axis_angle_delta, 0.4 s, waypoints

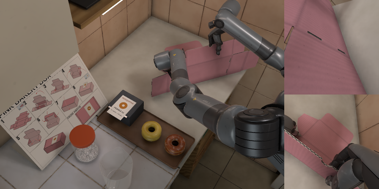R 600 -176 1064, -50 7 -87, 85 -17 -50, 0, tips 16 39 122, 24 53 122, 6 53 122, -13 53 120. L 673 16 912, 20 10 -98, -14 99 7, 8, tips 17 -34 124, 25 -59 124, 6 -59 124, -13 -40 67. Base. Camera -94 638 1995, 54 -32 -78, -50 -86 1

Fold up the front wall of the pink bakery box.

right position: 1.0 0.0 -1.0; rotation: -0.20 0.77 -0.60 0.8; thumb: 0.5 2.7 -1.3; index: -0.1 -0.9 -0.4; middle: 0.0 -0.6 -0.3; ring: 0.0 -0.3 -0.1
left position: 0.8 4.0 2.8; rotation: -0.27 0.80 -0.54 0.9; gripper: 1.5; thumb: 0.0 0.1 0.0; index: 0.1 -1.0 0.2; middle: 0.0 -0.2 0.0; ring: 0.0 0.0 0.0
base: 0.0 0.0 0.0
